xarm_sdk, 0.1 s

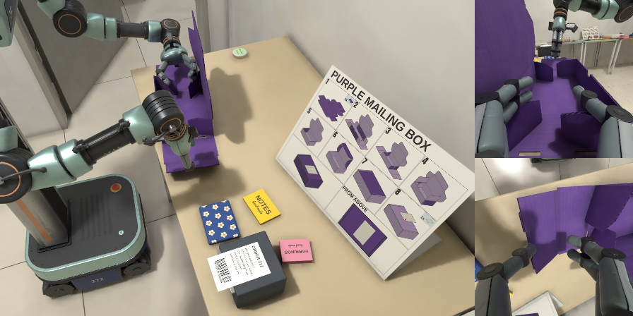R 450 -330 872, 20 30 -93, 8 94 32, 46, tips 0 -35 146, 12 27 146, -12 28 146. L 482 -24 882, -7 -99 -11, -99 8 -11, 58, tips 0 36 145, 12 -39 146, -12 -40 146. Base. Camera 384 -1002 1623, 18 62 -76, 96 -29 -1
right.set_servo_cartesian([449.6, -330.2, 871.9, 160.8, 9.5, 171.7])
right.set_gripper_position(308)
right.move_thumb(0.0, -35.2, 145.7)
right.move_index(11.5, 27.3, 146.3)
right.move_middle(-11.5, 27.8, 146.4)
left.set_servo_cartesian([481.6, -24.3, 881.6, -134.9, -81.1, -139.7])
left.set_gripper_position(393)
left.move_thumb(0.0, 36.3, 144.9)
left.move_index(11.5, -38.5, 146.4)
left.move_middle(-11.5, -39.7, 146.2)
base.move(0.0, 0.0, 0.0)

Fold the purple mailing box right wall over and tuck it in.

right.set_servo_cartesian([452.2, -306.0, 883.0, 159.6, 9.3, 171.6])
right.set_gripper_position(204)
right.move_thumb(0.0, -19.2, 143.7)
right.move_index(11.5, 27.5, 146.4)
right.move_middle(-11.5, 28.0, 146.4)
left.set_servo_cartesian([476.1, -22.0, 866.5, -134.2, -82.1, -140.3])
left.set_gripper_position(414)
left.move_thumb(0.0, 39.3, 145.0)
left.move_index(11.5, -38.4, 146.5)
left.move_middle(-11.5, -38.7, 146.2)
base.move(-0.1, 0.0, 0.0)
